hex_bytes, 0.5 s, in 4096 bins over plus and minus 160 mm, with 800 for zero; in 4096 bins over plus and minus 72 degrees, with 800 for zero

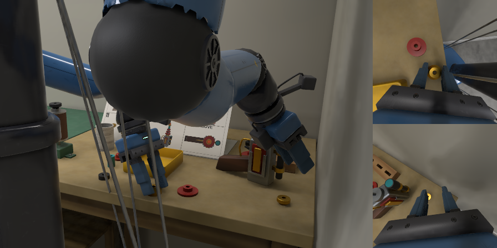R 222 241 611, 57 79 23, 37 0 -93, 36. L -62 338 684, 36 89 -29, -63 0 -78, 35. Base. Camera 356, 1 27 96, 100 -2 0

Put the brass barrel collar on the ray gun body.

8008008008008008009DA94674C67A8298057C3FFF800800800
